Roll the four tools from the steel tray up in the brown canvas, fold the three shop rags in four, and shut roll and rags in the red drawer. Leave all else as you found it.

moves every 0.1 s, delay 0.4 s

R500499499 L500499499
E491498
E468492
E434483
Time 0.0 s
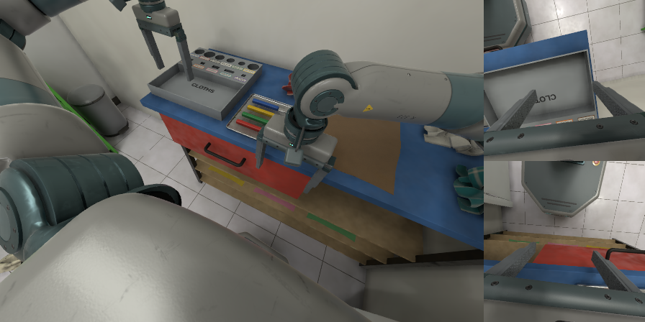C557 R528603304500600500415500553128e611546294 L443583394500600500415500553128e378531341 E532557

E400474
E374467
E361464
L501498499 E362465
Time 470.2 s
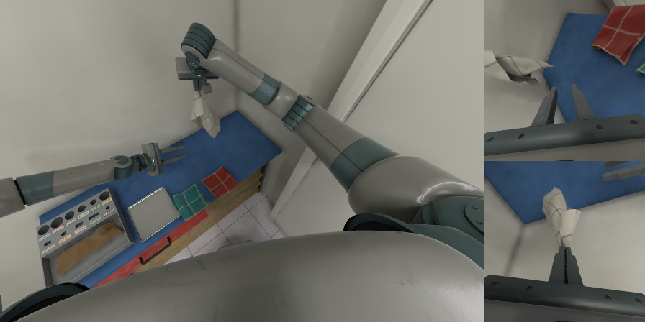C558 R456608402474581552404486474002e547592346 L431669367557552564510572432033e352586267 E488558

L502499502490485481500
L502499503490485482500
L502499502491486482500
L502499503491486482503
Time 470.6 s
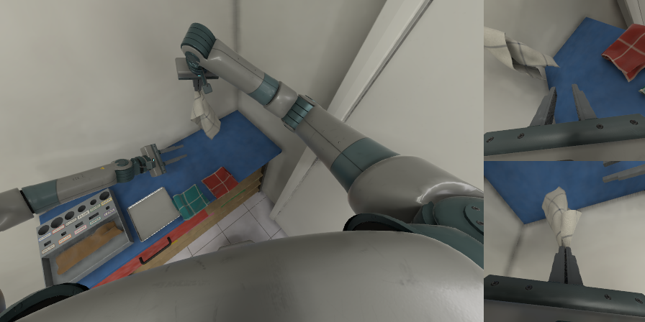C558 R456608402474581552404486474002e547592346 L431670368557547567534561428036e353594262 E488558

L502500502491486481500
L502500502491486481500
L502500502491486481500
L502500502491486481500
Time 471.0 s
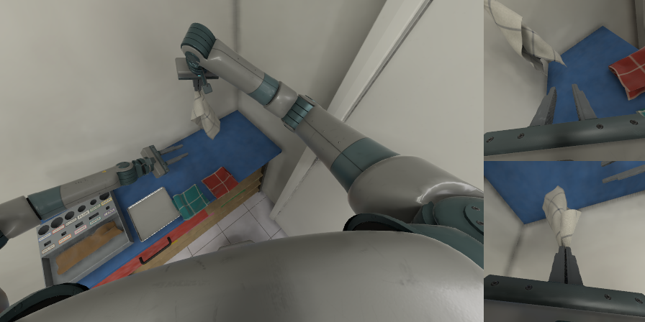C558 R456608402474581552404486474002e547592346 L432670369555544571556544429036e354599259 E488558

L501500502490486481500
L501500502491486482500
L501499502493490487500
hold
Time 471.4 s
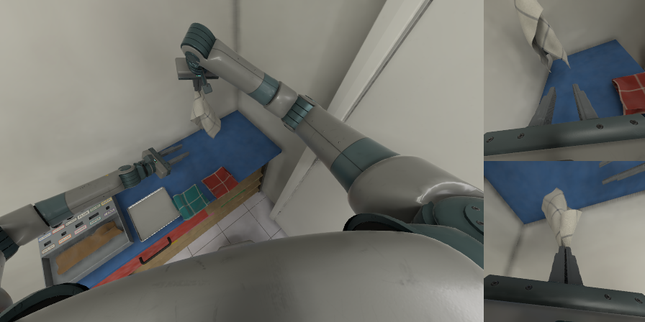C558 R456608402474581552404486474002e547592346 L432670370553540575573524436039e356605255 E488558

hold
L501499499500499499500
hold
hold
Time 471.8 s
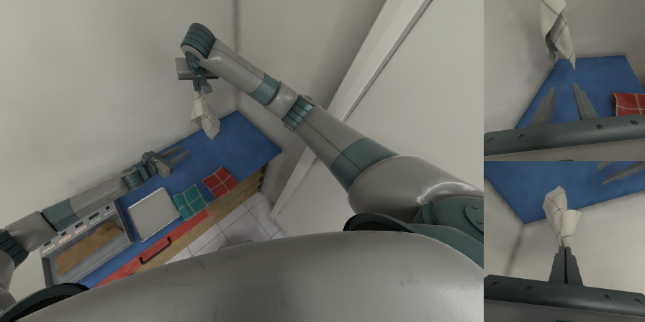C558 R456608402474581552404486474002e547592346 L432670371550538578584503446039e359610251 E488558

hold
hold
hold
hold
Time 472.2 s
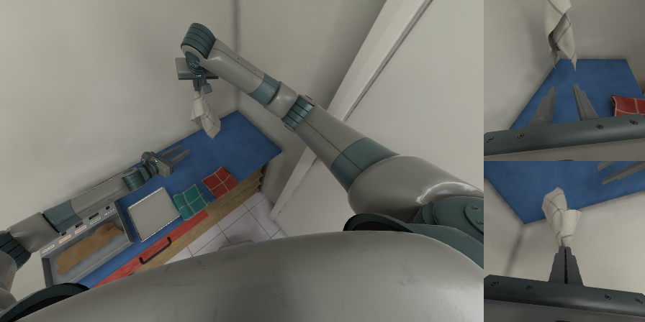C558 R456608402474581552404486474002e547592346 L432670371549537579585500447039e359611251 E488558

hold
hold
hold
hold
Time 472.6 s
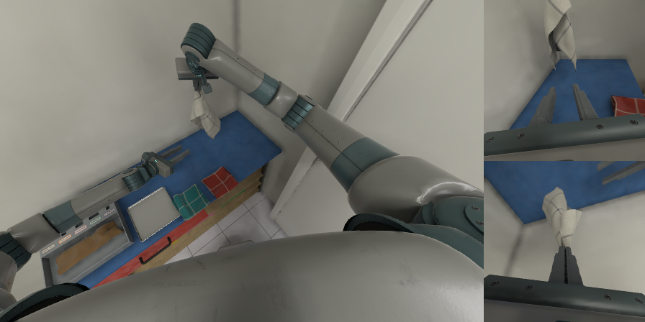C558 R456608402474581552404486474002e547592346 L432670371549537579585500447039e359611251 E488558

R501498499e492509495
Re482521487
Re473531480
Re467534476
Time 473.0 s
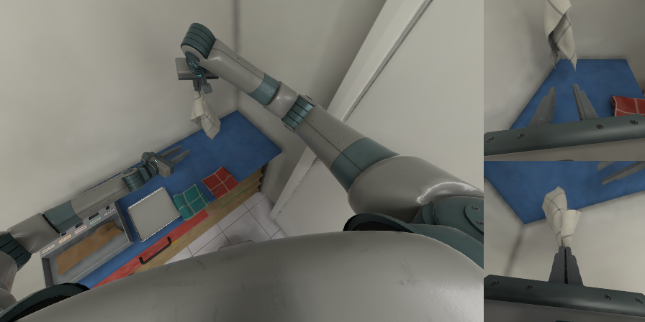C558 R456608402474581552404486474002e547592346 L432670371549537579585500447039e359611251 E488558

Re465533474
Re463530472
Re461526471
Re459523470
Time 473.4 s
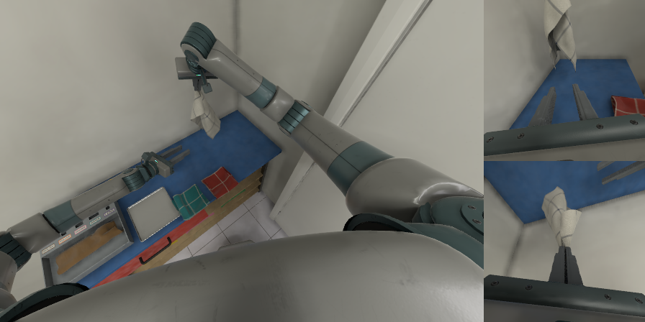C558 R456608402473581552405486474002e543596343 L432670371549537579585500447039e359611251 E488558

Re461519472
hold
hold
hold
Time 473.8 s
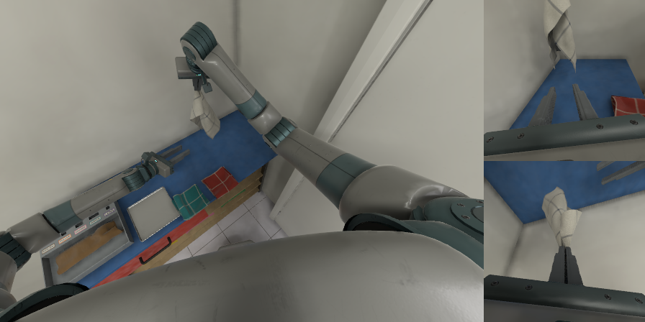C558 R456608402473581552405485474002e532606335 L432670371549537579585500447039e359611251 E488558

hold
hold
hold
hold
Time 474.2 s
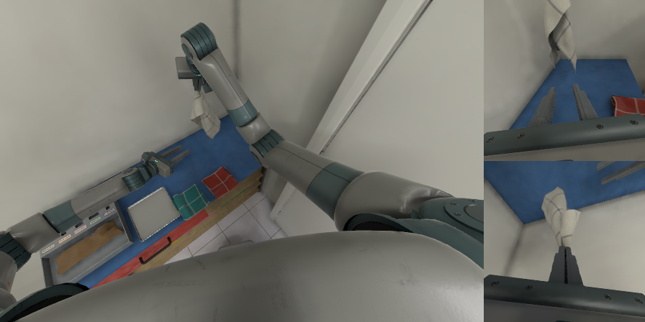C558 R456608402473581552405485474002e523610328 L432670371549537579585500447039e359611251 E488558

hold
hold
hold
hold
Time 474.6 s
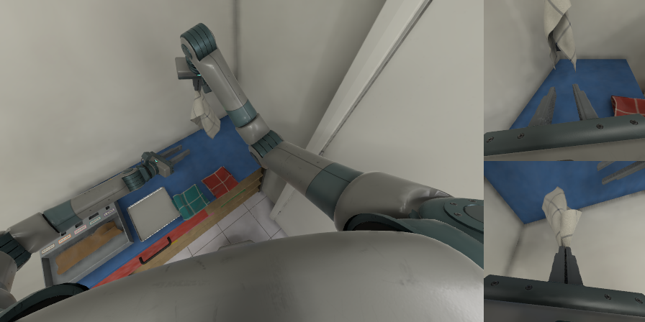C558 R456608402474581552404486474002e522611328 L432670371549537579585500447039e359611251 E488558

hold
hold
hold
R502499499
L504500501
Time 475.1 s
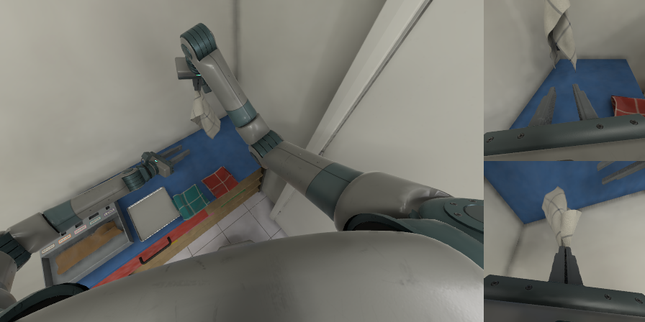C558 R456608402474581552404486474002e522611328 L432670371549537579585500447039e359611251 E488558

L514503509502502499500
L525507518504504498500
L534510525506505496500
L538512528506506496500
L539512528507506496500
L539512528507506496500
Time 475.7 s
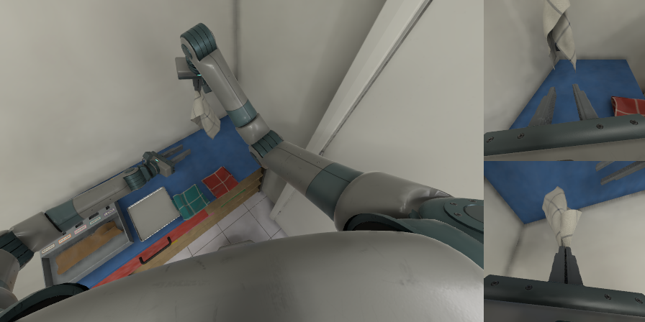C558 R456608403474581552404486474002e522611328 L434671373550536579584500447039e360612252 E488558

L540513528507506495500
L538512528506505496500e547521530
L532510525504504497500
L525506522
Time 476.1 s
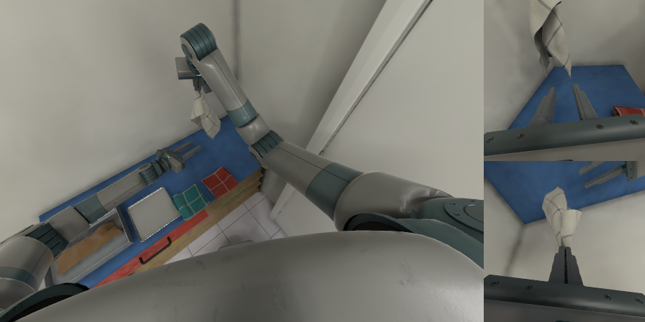C558 R456608402474581552404486474002e522611328 L445675382556529577581500441039e370621258 E488558

L520504520
L518504519
L517504518
L518504518
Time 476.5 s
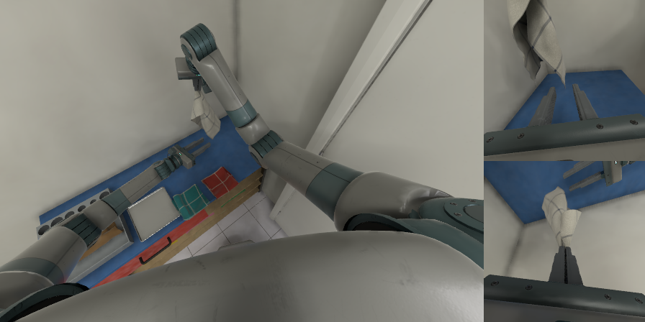C558 R456608402474581552404486474002e522611328 L455679390562521576577500437039e384628266 E488558

L517504519
L516504517
L512502512
hold
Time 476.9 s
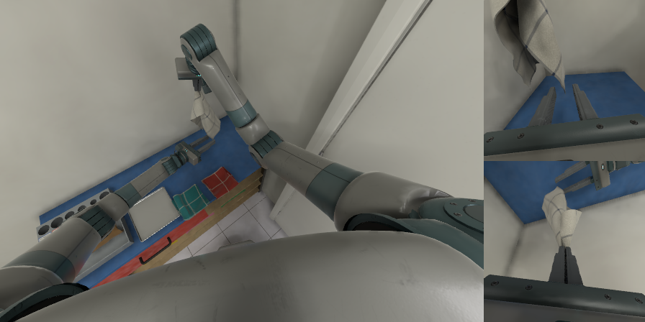C558 R456608402474581552404486474002e522611328 L461680396562521575577500436039e391629272 E488558

hold
hold
hold
hold
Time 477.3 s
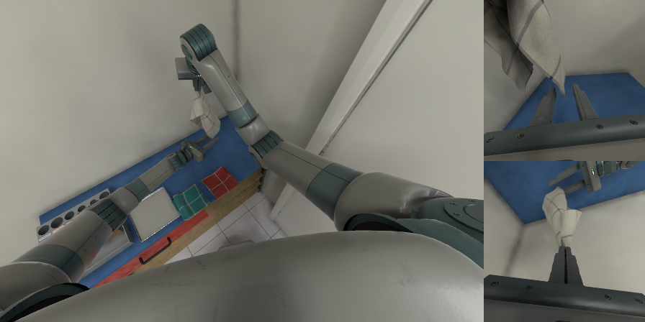C558 R456608402474581552404486474002e522611327 L465682401562521575577500436039e398630278 E488558

hold
L501498499500500500488
hold
L501498499
hold
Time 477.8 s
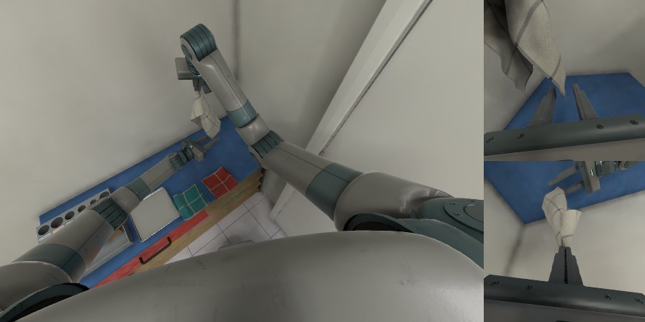C558 R456608402474581552404486474002e522611327 L465682402562521575577500436039e398630278 E488558

L501498499500500500487
hold
L501498499500500500486
hold
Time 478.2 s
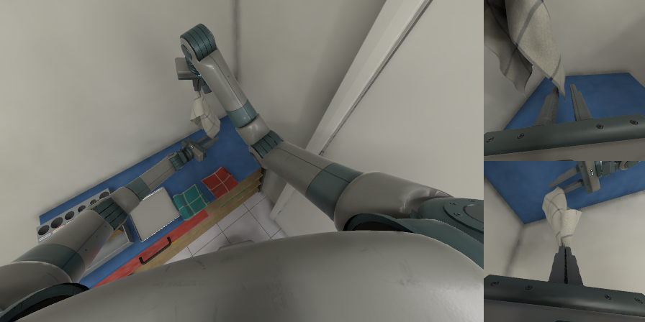C558 R456608402474581552404486474002e522611327 L465682402562521575577500436027e398630278 E488558

L501498499
hold
hold
hold
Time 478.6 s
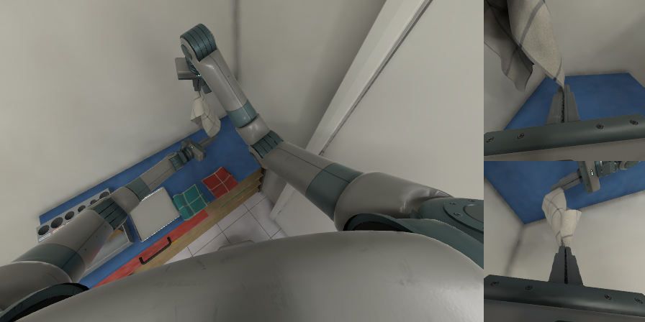C558 R456608402474581552404486474002e522611327 L465682402562521575577500436002e398630278 E488558

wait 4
R511505490502501502500 L501493499502501505500
R521511482505502504500 L500487500503502510500
R530518474506503506500 L499482500504503515500
R534519471507503507500 L499480500504504516500
R535520470507503507500 L499479500504504517500
R535520470507503506500 L498480501503505517500
R534521470507503506500 L497480501503504517500
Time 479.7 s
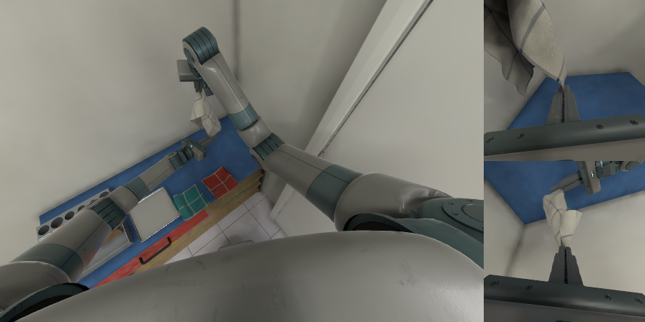C558 R458609400473580553404485475002e524614326 L466680402562522575577504436002e397629278 E488558

R534520470507503506500 L497480501503504517500
R534520470507503507500 L497480500504504517500
R533519471507503506500 L498480500504504516500
R525514478505502505500 L498486499503503512500
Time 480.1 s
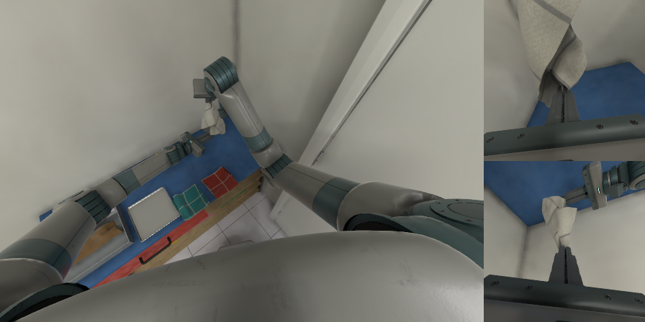C558 R468616392469574560405480476002e534628316 L465674402560530574572519433002e388620283 E488558

hold
L499497499500501504500
hold
hold
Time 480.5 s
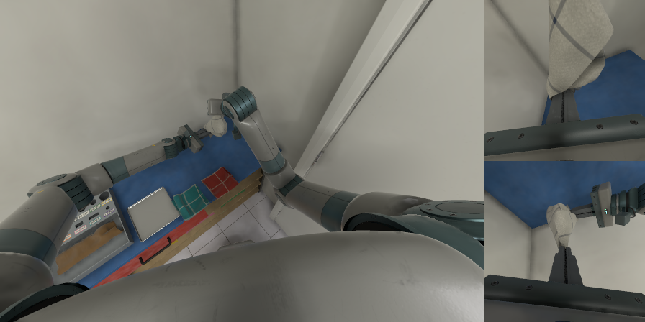C558 R478622383467567567406475478002e546640303 L464669403557538573565534432002e381608289 E488558

hold
hold
hold
L501498499
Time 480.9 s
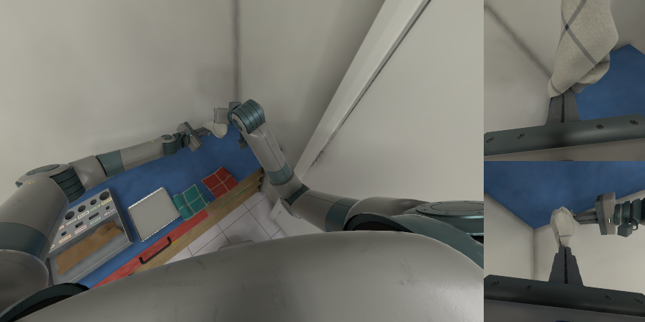C558 R482624380465564569406473478002e550644298 L463667403556540572561539431002e380602292 E488558

R501499499
hold
R507506494503500500500 L502488499502502504500
R514515487506499500500 L502473498503504510500
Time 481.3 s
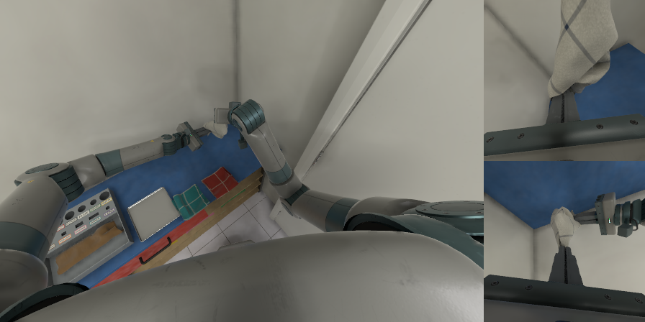C558 R482624380466564569406473478002e550644298 L463667403556541572561539431002e379602293 E488558

R521525481508498500500 L503460498504506516500
R525529477510497501500 L503453497504508519500
R527530476511497501500 L502452496503508521500
R527531476511497501500 L501451497503508521500
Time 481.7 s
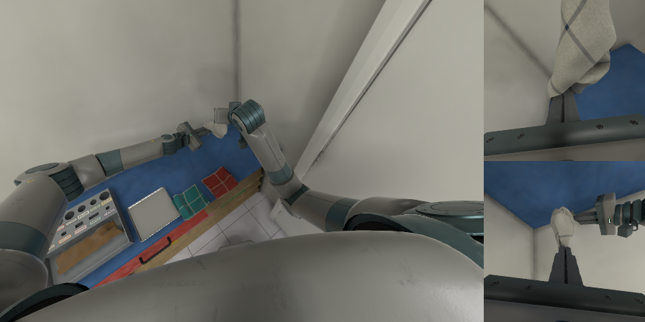C558 R482625380466564569406473478002e550644297 L463666403556541572560539431002e379601293 E488558

R526531476511497500500 L500451497503508521500e510407529
R526531476511497500500 L499451497503508521500e517408526
R520527480509498500500 L500452496503508519500
R513523487508498500500 L500453496502507517500
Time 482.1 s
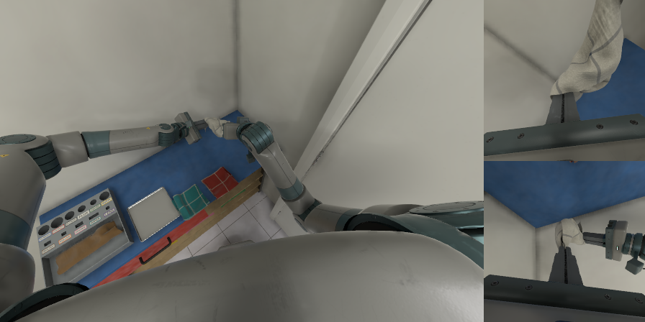C558 R489633374464557574407475473002e563650284 L464654402553547570548552429002e376580302 E488558

R506518494507499500500 L501455495501506515500
R502517498506498500500 L502456495500506514500
R500516499506499500500 L503457495500506513500
R500516499506498500500 L503457495500506513500
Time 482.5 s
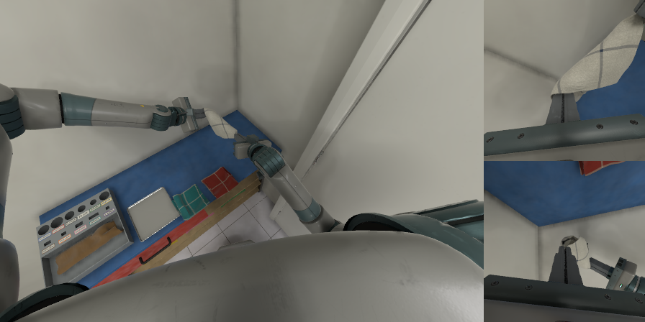C558 R496642367462548579408479468002e578653267 L464639402548555568529563428002e379551310 E488558

R500515499506499500500 L503456495500505512500
R500515499506499499500 L502456495500505512500
R500512499 L502465495499504510500
R500507499503499500500
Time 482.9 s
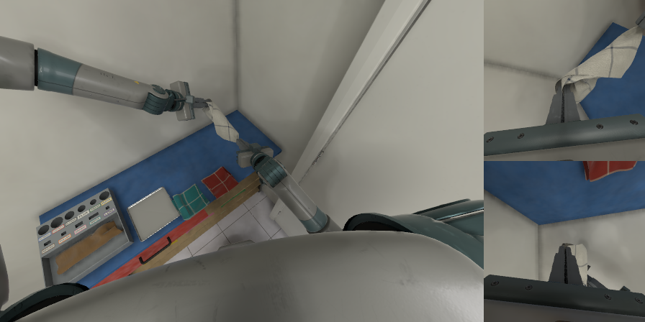C558 R497647366460543581408481465002e583653259 L465627401544561566516567428002e387528313 E488558

L500490498
hold
hold
hold
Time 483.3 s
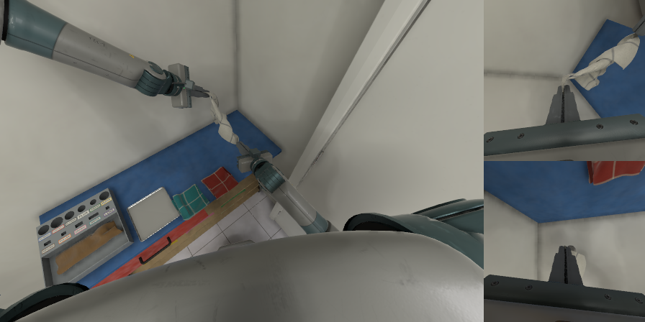C558 R497653366460538583409484463002e584653255 L465612399540567563502568427002e397507312 E488558

hold
hold
R500499499
R499499499 L500499498
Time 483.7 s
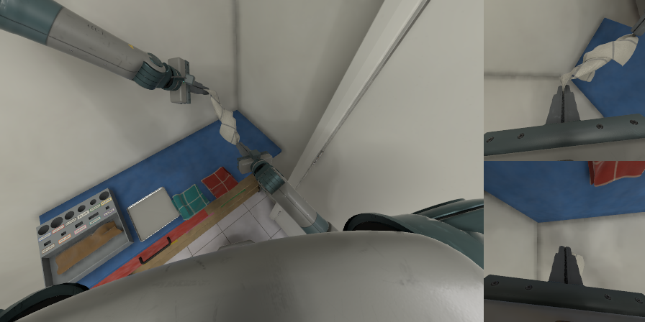C558 R497654366459537583409484462002e584653254 L465610399538568562499568426002e401503311 E488558

L500499498
hold
hold
hold
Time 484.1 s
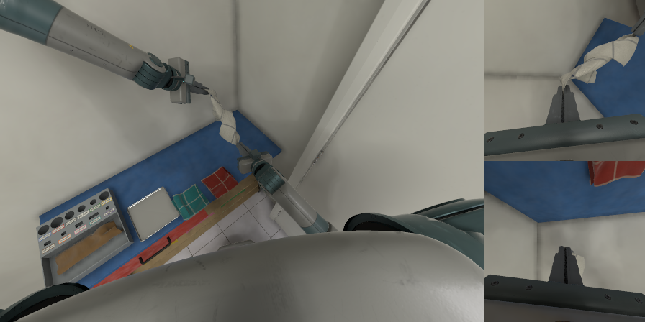C558 R497654366459537583409484462002e584653254 L465610399538568562499568427002e401503311 E488558

hold
hold
hold
hold
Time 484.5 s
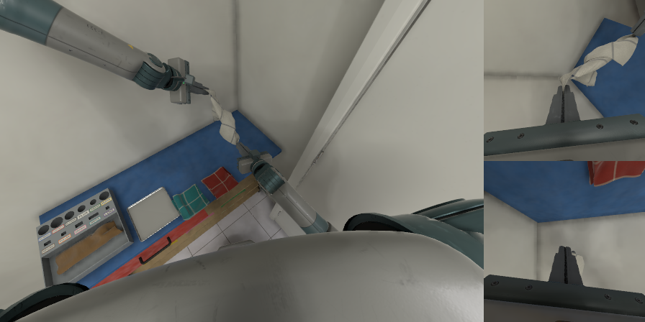C558 R497654366459537583409484462002e584653254 L465610399538568562499568427002e401503311 E488558

hold
hold
R500500499500500500510
R500501498500500500521
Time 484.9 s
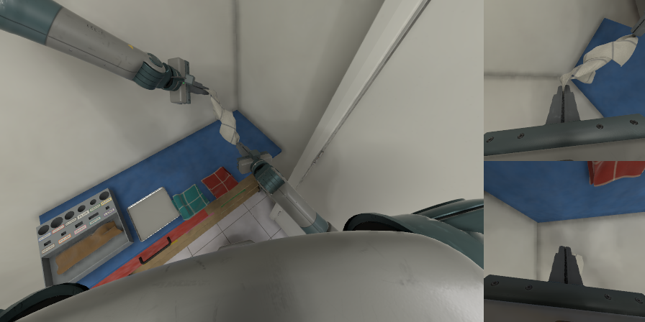C558 R497654366459537583409484462002e584653254 L465610399538568562499568427002e400503311 E488558

R500502498
R500502498501500500512
R500502498
R500502498
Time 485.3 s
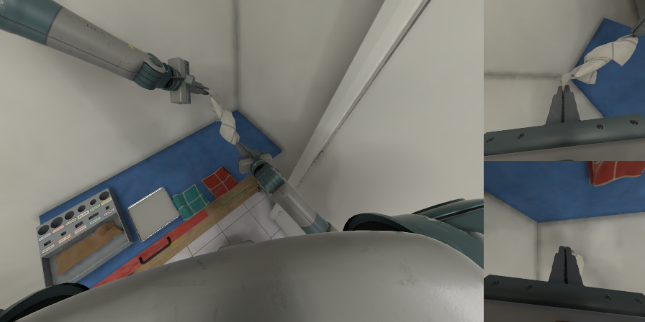C558 R497654366459537583409484462010e584653254 L465610399538568562499568427002e400503311 E488558

R499505499502500499500
R498509501504499499505
R497513502505499498500
R496515501505498498500
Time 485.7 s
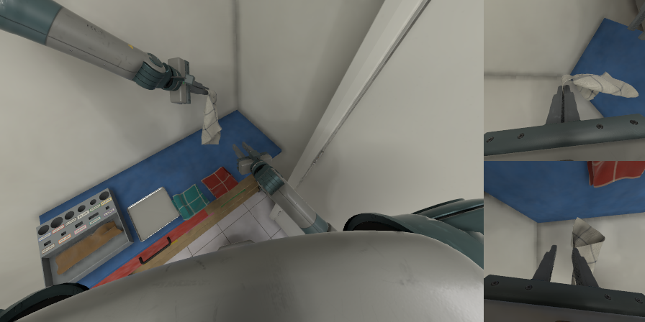C558 R497655366459537583409484462035e584653253 L465610399538568562499568427002e400503311 E488558

R496516501506498498500
R496516501506498498505
R496515502506499498500
R496514502505499498500
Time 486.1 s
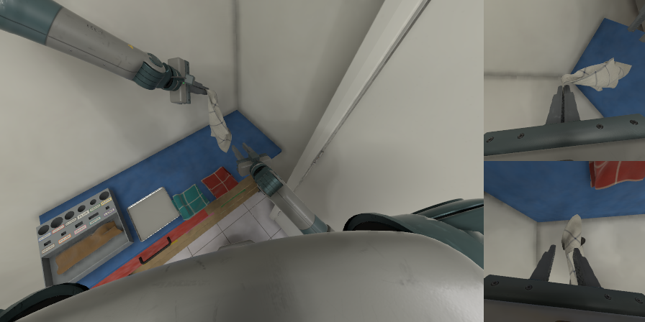C558 R496657367459534584409486461040e583653251 L465610399538568562499568427002e400503311 E488558

R497510501504499498500
hold
hold
hold
